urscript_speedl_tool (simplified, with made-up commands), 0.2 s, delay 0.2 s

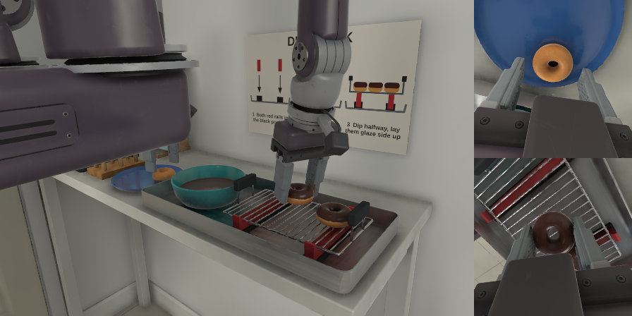R 94 221 526, -10 97 20, 92 1 40, 50. L -195 248 798, -1 100 0, 52 0 85, 71. Base. Camera 298, -1 29 96, 100 4 0

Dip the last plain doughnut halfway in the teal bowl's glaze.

right: speedl(in_tool([-0.012, 0.002, 0.039, 0.00, 0.00, 0.00]), a=5)
right: rq_move(118)
left: speedl(in_tool([-0.003, 0.003, 0.046, 0.00, 0.00, 0.00]), a=5)
left: rq_move(61)
set_base([0.000, 0.000, 0.00])
